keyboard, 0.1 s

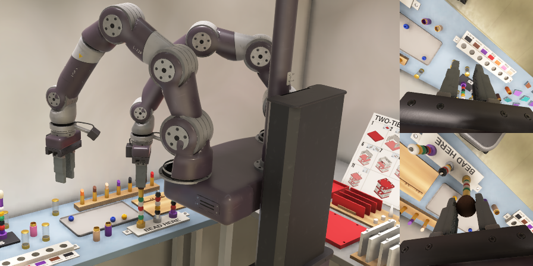R -139 737 1669, 0 100 1, 0 1 -100, 33. L -332 660 1502, 1 100 0, -41 0 -91, 26. Base. Camera 902, 2 33 94, 100 -5 0

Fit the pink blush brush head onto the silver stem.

R> e12 x4
